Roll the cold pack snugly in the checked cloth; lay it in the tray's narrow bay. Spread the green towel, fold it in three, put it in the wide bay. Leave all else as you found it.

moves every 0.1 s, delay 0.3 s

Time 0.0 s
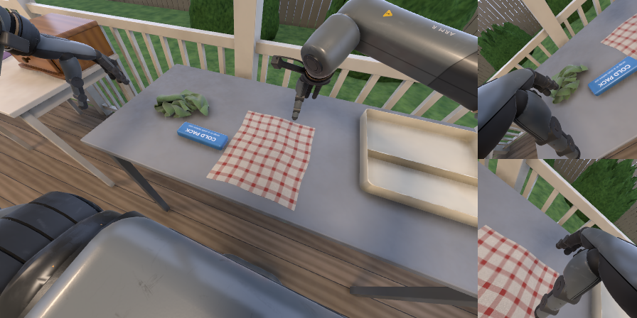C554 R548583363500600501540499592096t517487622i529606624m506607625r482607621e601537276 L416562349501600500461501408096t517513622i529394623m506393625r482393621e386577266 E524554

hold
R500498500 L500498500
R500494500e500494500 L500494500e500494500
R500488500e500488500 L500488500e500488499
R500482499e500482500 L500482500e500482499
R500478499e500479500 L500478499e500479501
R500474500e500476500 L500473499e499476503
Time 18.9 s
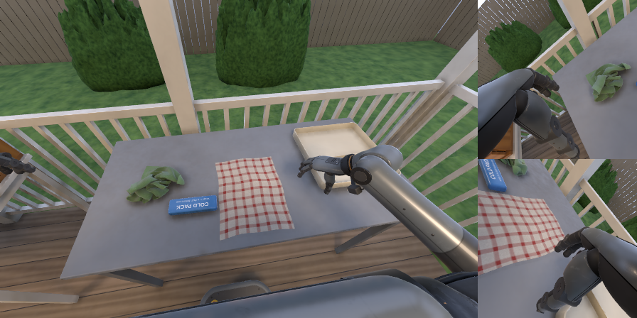C550 R569633336500600500431500573085t517497623i528597625m506600624r483599621e618590236 L378583297500600500515500401096t517510623i529396624m506396625r482397621e387582197 E492550

Rt499505500i500496500m500495500r500495500 L533534520501501500500t500497501i500501500m500501500
Rt500506500i500496500m500495500r500495500 L534533519t500491502i500504501m500502500r500502500
Ri500496500m500495500r500495500 L536532517t499500500i500501500m500501500r500501500
Rt500505500i500496500m500495500r500495500 L539531515t500493501i500504501m500504500r500501500
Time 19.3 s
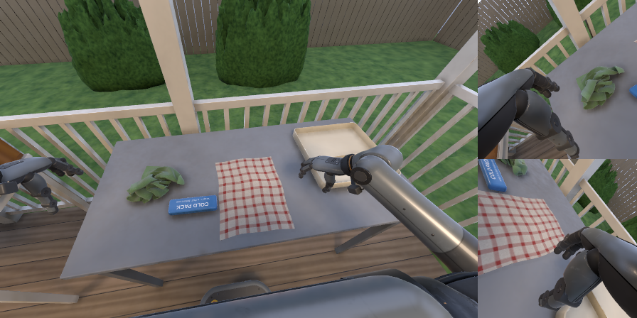C550 R569633336500600500431500573073t517503623i528592625m506593624r483593621e618590236 L390599307500600500515500401093t517508623i529398625m506398624r483398621e387583198 E492550

R501500501t500504500i500496500m500495500r500495500 L540529514t500503499i500499499m500501500
Rt500505500i500496500m500495500r500495500 L541528513t500499500i501500500m500501500r500501500
Rt500504500i500496500m500495500r500495500 L542528512t500504499i500499499r500501500
Rt500504500i500496500m500495500r500495500 L543528510500501499500t500502499r500501500
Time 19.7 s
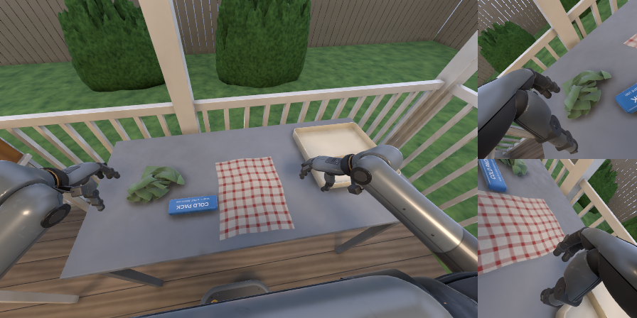C550 R569633336500600500431500573061t517509623i527587625m506587624r484587621e618590236 L406613315500600500515500401084t517502625i528402626m506401624r483400621e385584204 E492550

R500501500t500504500i500495500m500495500r500495500 L544527509t500498500m500501500r500501500
R500501501t500504500i500495500m500495500r500495500 L544526509t500499500i500501500r500502500
Rt500503500i500495500m500495500r500496500 L544526509r500501500
Rt500503500i500498500m500499500r500495500 L544526510m500501500r500501500
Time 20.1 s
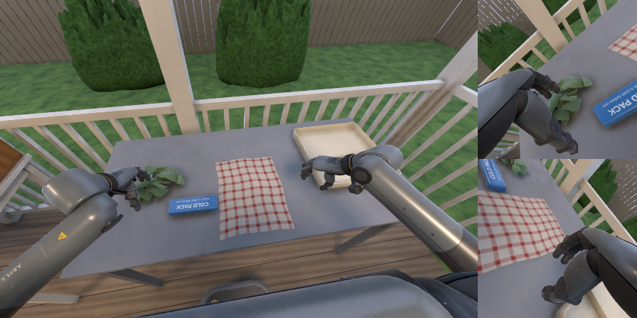C550 R569633336500600500431500573051t517514623i527582625m506581625r484581621e618590237 L424625320500600500514500401087t517505624i528402625m506401624r483401621e386590214 E492550

R501500500t501516498i499491499m500496499 L543526509
Rt500502500i500495500m500496500r500497500 L542526509500501499500
Rt500504500i500496500m500497500r500498500 L534530507
R500500500t500511497i499492498m500494499 L524533505
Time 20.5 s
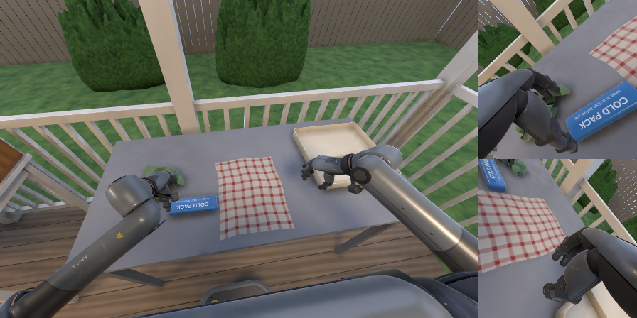C550 R569633337500600500431500573042t517518623i526577625m506576625r485575621e618590237 L443637324500600500514500401085t517504624i528402625m506402624r483402621e393601225 E492550

Rt500498500i500501500m500499500 L512529502
L504521501
L500512500
Ri500501500
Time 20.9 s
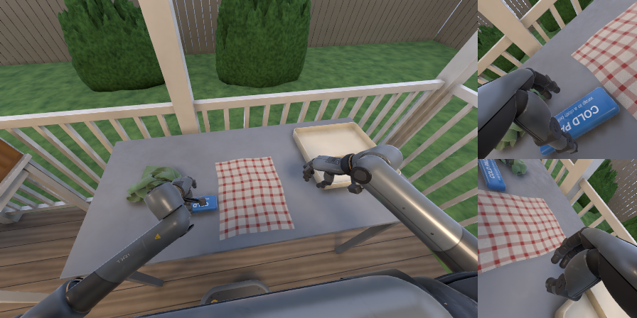C550 R569633337500600500431500573022t517530622i525567624m506570624r485572621e618590237 L456650327500600499513499401085t517504624i528402625m506403624r483402621e402609232 E492550

hold
hold
L497502498500502500500e494496498
L494505496500503500500e491494496
L495513497500503500500
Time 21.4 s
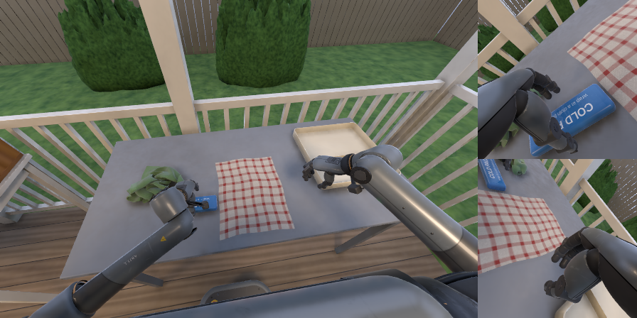C550 R569633337500600500431500573033t517522623i526572624m506572624r485572621e618590237 L456654327500600500513500401085t517504624i528402625m506403624r483402621e404611231 E492550

L498520499
L500520500
L501514500
L501507500
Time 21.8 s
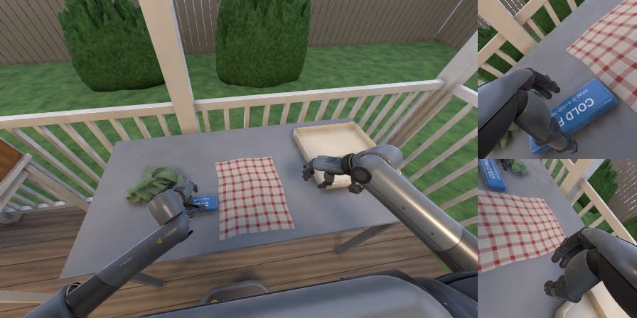C550 R569633337500600500431500573034t517522623i526572624m506572624r485572621e618590237 L454657326500600500510500400085t517504624i528402625m506403624r483402621e402609230 E492550

hold
L499500500
Lt500498500i500502500m500503500r500503500
Lt500496500i500504500m500505500r500505500
